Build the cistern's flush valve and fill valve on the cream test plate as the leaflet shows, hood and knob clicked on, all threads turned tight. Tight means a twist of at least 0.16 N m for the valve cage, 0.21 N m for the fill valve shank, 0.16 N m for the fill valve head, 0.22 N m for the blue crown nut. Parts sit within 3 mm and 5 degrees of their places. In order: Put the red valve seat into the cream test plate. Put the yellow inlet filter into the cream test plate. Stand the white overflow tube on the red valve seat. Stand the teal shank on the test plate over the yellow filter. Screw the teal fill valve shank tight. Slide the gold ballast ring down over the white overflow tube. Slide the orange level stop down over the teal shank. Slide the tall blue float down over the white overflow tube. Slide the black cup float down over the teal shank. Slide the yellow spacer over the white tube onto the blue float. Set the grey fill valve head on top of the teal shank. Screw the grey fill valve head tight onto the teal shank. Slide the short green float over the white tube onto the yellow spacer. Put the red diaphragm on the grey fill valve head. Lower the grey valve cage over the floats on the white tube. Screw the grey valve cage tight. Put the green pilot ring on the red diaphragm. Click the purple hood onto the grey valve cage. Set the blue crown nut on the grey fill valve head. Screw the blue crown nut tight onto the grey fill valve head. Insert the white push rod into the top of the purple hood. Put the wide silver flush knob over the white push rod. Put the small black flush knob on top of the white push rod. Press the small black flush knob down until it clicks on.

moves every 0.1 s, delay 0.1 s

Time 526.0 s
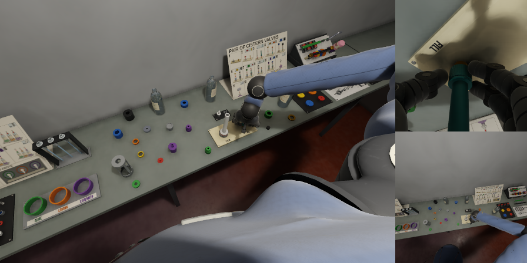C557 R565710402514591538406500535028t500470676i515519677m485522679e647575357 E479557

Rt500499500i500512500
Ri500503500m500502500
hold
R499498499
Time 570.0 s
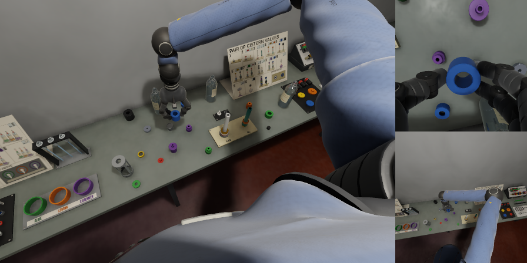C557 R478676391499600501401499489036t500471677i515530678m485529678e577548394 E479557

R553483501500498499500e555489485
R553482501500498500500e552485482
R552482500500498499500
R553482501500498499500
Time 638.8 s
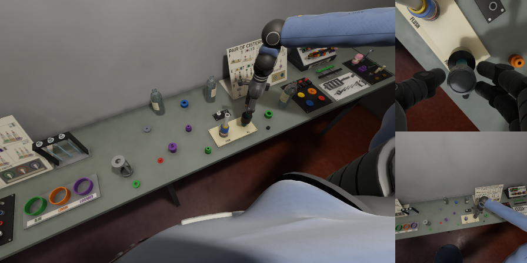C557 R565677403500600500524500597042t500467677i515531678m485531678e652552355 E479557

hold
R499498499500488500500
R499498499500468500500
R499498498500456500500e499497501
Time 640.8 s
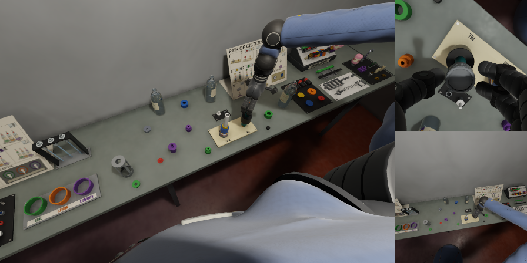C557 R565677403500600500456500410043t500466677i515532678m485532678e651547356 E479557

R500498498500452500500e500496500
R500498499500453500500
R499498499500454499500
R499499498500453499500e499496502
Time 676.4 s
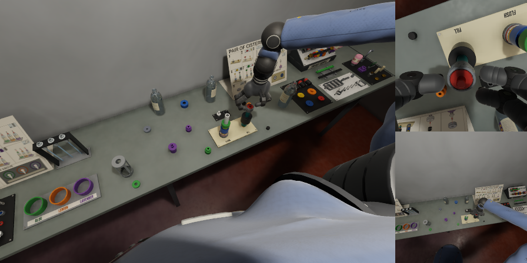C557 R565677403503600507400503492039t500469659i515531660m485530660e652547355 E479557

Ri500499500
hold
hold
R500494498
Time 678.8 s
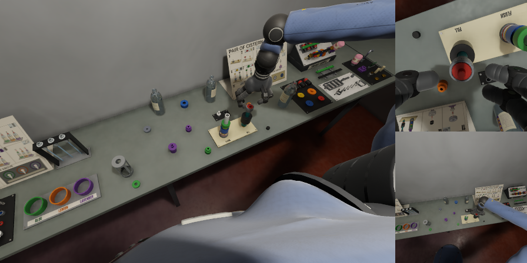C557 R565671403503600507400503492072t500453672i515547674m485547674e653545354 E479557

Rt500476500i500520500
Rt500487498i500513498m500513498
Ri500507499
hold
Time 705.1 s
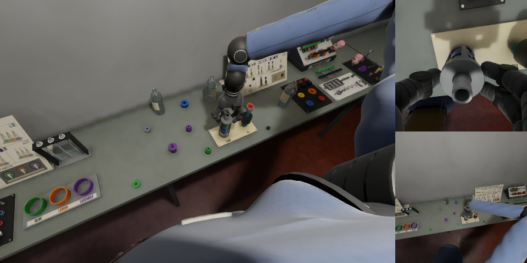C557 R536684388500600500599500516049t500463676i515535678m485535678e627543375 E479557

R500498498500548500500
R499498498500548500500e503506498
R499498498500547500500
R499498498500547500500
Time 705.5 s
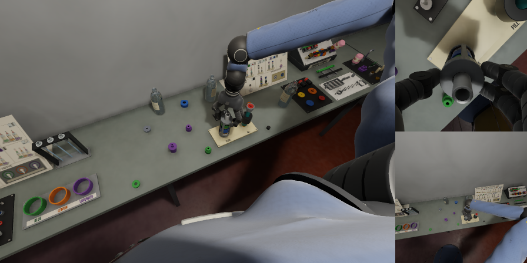C557 R536684389500600500584500446049t500463676i515535678m485535678e628545374 E479557

R499498497500548500500e503506498
R499498497500547500500
R499498498500547500500
R499498497500547500500e504505498
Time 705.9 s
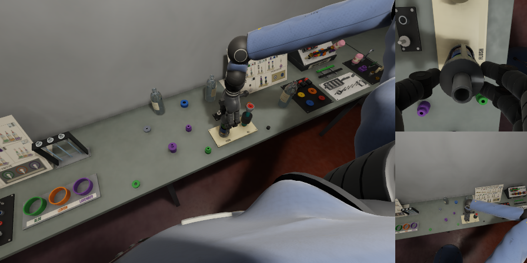C557 R536684389500600500527500404049t500463676i515534678m485535678e630548373 E479557

R498498497500548500500
R498498498500547500500
R498498498500547500500e503506498
R498498498500547500500
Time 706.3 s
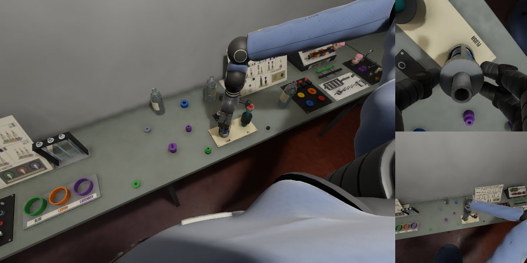C557 R536685389500600500456500410049t500463676i515534678m485535678e631551372 E479557

R498498498500547500500
R498498498500547500500e504504498
R498498498500548500500
R498498498500548500500
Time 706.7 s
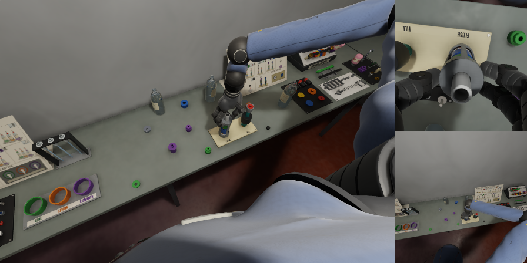C557 R536685389500600501408500461049t500463676i515534678m485535678e631553372 E479557

R498498498500547500500e502506498
R498498498500547500500
R498498498500548500500e503504498
R498498498500547500500
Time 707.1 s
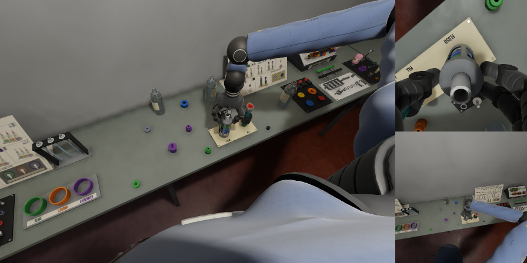C557 R536685388501600500406500533049t500463676i515534678m485535678e632555371 E479557

R498498498500547500500e503504498
R498498498500547500500
R498498499500547500500e503504498
R498498499500547500500
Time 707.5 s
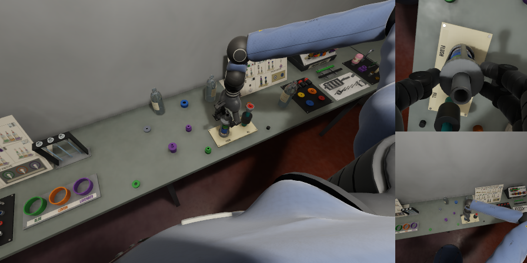C557 R536684388501600500451500587049t500463676i515534678m485535678e632557371 E479557

R498498498500540500500
R498498498500521500500
hold
R498498499500500500500
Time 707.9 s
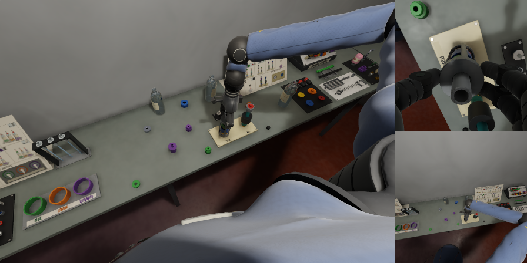C557 R536684388501600500495500600049t500463676i515534678m485535678e633558370 E479557

hold
Rt500509499i500494499m500494499
Rt500502500i500499500m500499500
Rt500499500i500501500m500501500
Rt500498500i500503500m500502500
Rt500497500i500504500m500504500
Rt500495500i500506500m500506500
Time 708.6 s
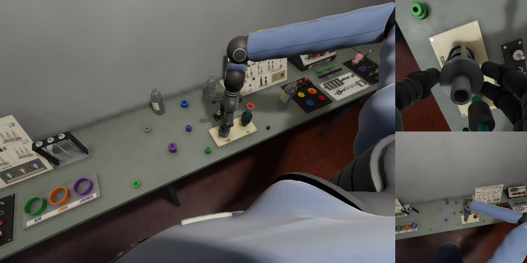C557 R536684389500600500494500600054t500460677i515536678m485537678e633558371 E479557

hold
Rt500498500m500503500
Rm500501500
hold
R500498498500493500500e502497499
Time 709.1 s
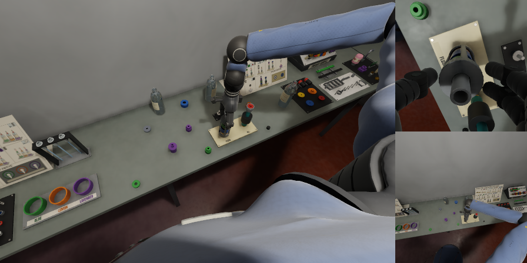C557 R536684389500600500494500600063t500456677i515541678m485542678e633558371 E479557

R500498498500474500500
R499498499500459500500
R499499499500453500500e501497500
R499499499500453500500
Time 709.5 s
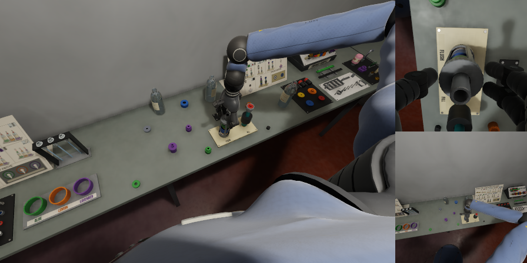C557 R536684389500600500452500588063t500457677i515541678m485542678e633558371 E479557

R499499498500452500500e501496500
R499498498500452500500
R500498499500453500500e501495500
R500499499500453500500
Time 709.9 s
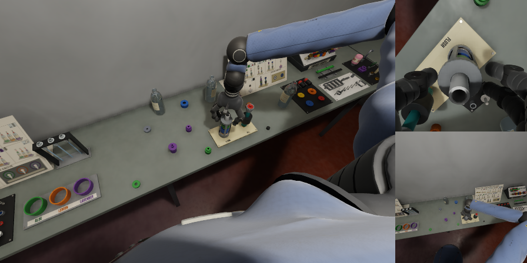C557 R535685388500600500406500534063t500457677i515541678m485542678e632556371 E479557

R499498499500453500500e501496500
R499498498500453500500e499494501
R499499499501453500500
R500499499501453500500e502497499
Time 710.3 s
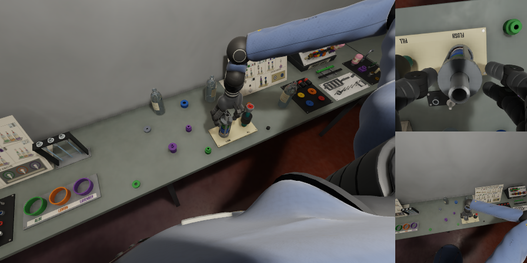C557 R535684389500600500407500463063t500457677i515541678m485542678e631553372 E479557

R500498498500452500500
R499498498500452500500e501495500
R499499499500453500500
R499498499500453500500e500494501
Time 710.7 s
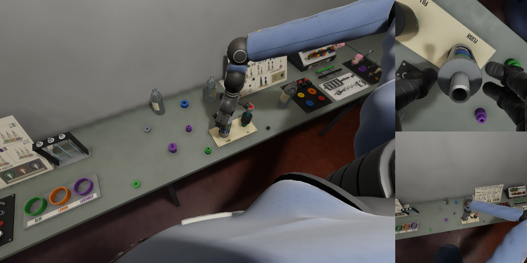C557 R536685388500600500455500411063t500457677i515541678m485542678e631552372 E479557

R500499499500453500500
R500498499500453500500
R499498498500453500500e499496501
R499498498500452500500
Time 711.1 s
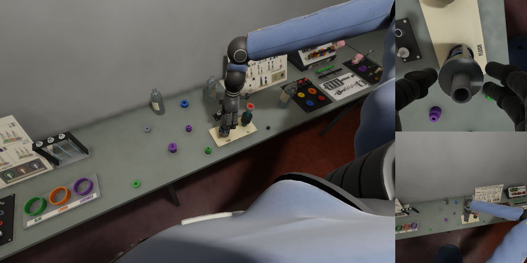C557 R536685389500600500525500403063t500457677i515541678m485542678e630549373 E479557

R499498499500453500500e499495501
R499499498500453500500
R499499498500453500500e498494501
R500500498500453500500
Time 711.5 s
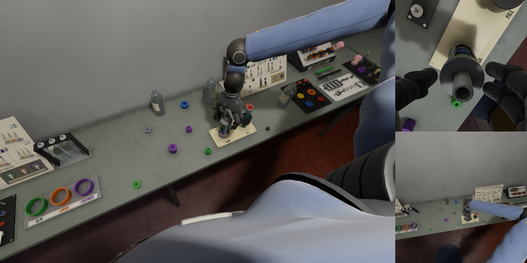C557 R535686388500600500583500445063t500457677i515541678m485542678e629548374 E479557

R500497499500453501500e501495499
R500497500500453501500
R500499499501453500500e498495501
R499499498501452500500
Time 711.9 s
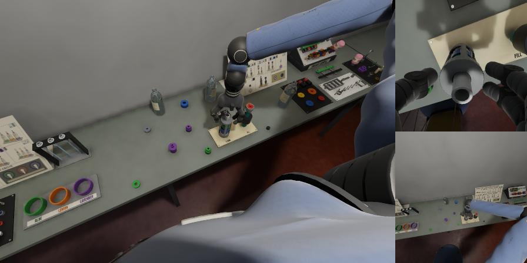C557 R536685389500600500599500513063t500457677i515541678m485542678e628544374 E479557

R499498498500453500500e498494501
R499498499500454500500
R499498499500453500500e496492502
R500499498500457500500
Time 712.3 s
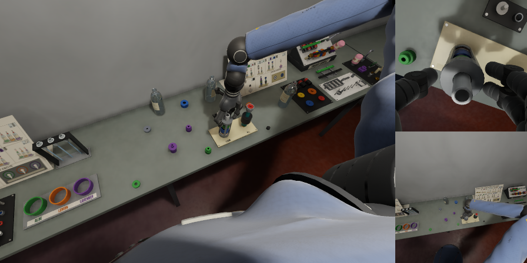C557 R536685388500600500566500575063t500457677i515541678m485542678e626541375 E479557

R499498499500474500500
hold
hold
R500499499500500500500t500501500i500499500m500499500
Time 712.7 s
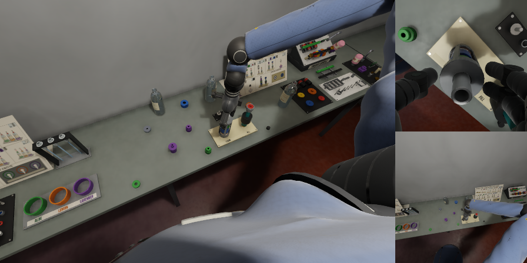C557 R536685388500600500539500592063t500457677i515541678m485542678e625539376 E479557

Rt500505500i500495500m500495500
hold
R499498498t500505500i500495500m500495500
Rt500505500i500495500m500495500
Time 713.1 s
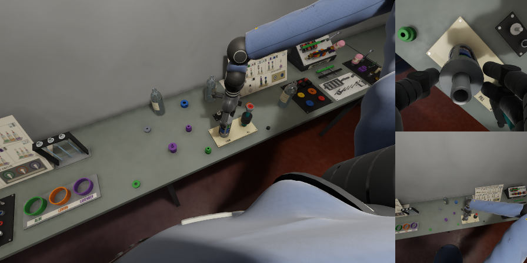C557 R536685388500600500538500592055t500460677i515538678m485538678e625539376 E479557

Rt500499500i500495500m500495500
Rt500503499i500498499m500498499
Rt500509498i500495499m500494499
Rt500515497i500492498m500491498
R499498499500513500500t500515497i500490498m500489498
R499498499500532500500i500489498m500488498
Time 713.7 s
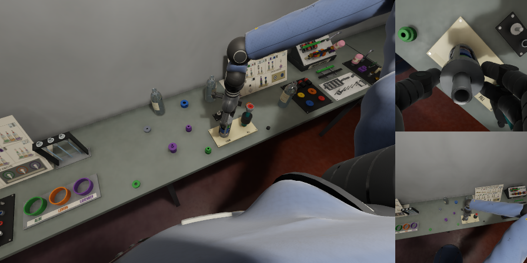C557 R536685388500600500541500591050t500463677i515535678m485536678e625539376 E479557

R499498499500544500500t500514496m500488497e506506497
R499498499500548500500
R499498498500548499500
R500498498500547499500e506507497
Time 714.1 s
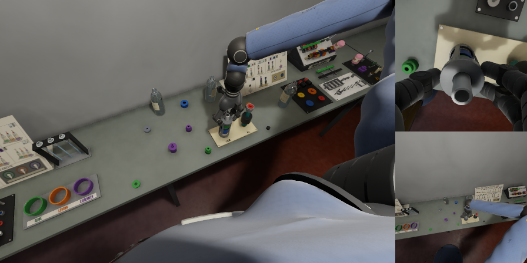C557 R536685388500600500588500548049t500463676i515535678m485536678e626542375 E479557

R499498498500548500500
R500498498500548500500e505506497
R500498498500547500500
R499498498500547500500
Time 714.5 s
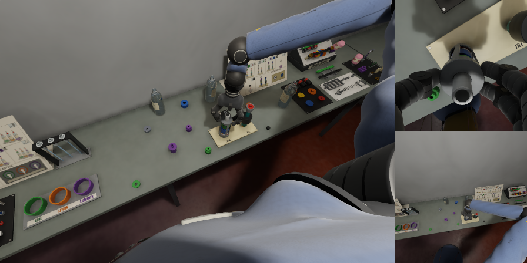C557 R536685388500600500597500477049t500463676i515534678m485536678e628545374 E479557

R499498498500548500500e504507497
R499498498500547500500
R499498497500547500500
R499498497500548500500e503505499
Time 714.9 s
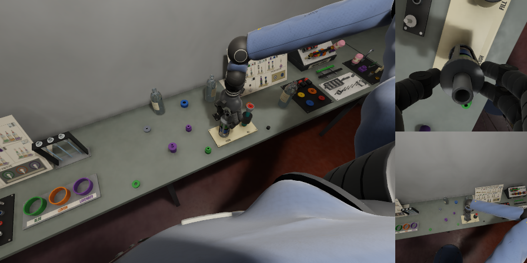C557 R536684389500600500558500418049t500463676i515534678m485536678e629547373 E479557

R499498497500547500500
R498498497500548500500
R498498497500548500500e502507498
R498498498500547500500
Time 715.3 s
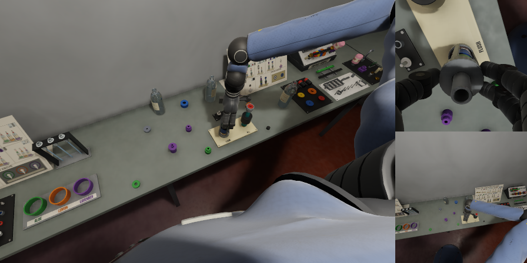C557 R536685388500600501489501401049t500462676i515534678m485535678e630550372 E479557

R498498498500547500500
R498498498500547500500e504505498
R498498498500547500500
R498498498500547500500
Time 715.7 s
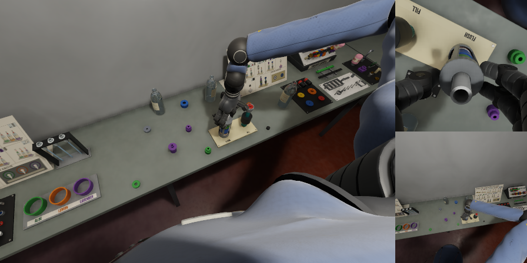C557 R536685389500600501426501433049t500462676i515534678m485535678e631552372 E479557

R498498498500547500500e504504498
R498498498500548500500
R498498498500547500500
R498498498500547501500e503504497
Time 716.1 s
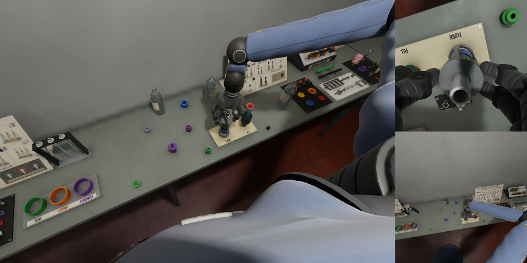C557 R536685388501600500400501499049t500462676i515533678m485535678e631554372 E479557

R498498498500547501500
R498498498500547500500
R498498498500547500500e503504498
R498498498500548500500
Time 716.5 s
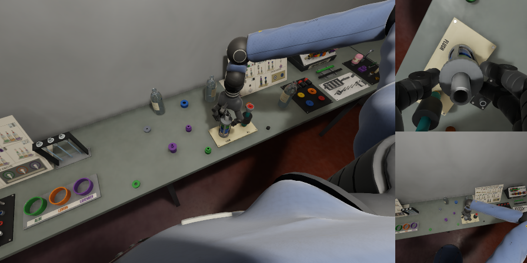C557 R536685388500600500424500565049t500462676i515534678m485535678e632556371 E479557

R498498498500548500500
R498498499500547500500e502505498
R498498499500538500500
R498498498500519500500
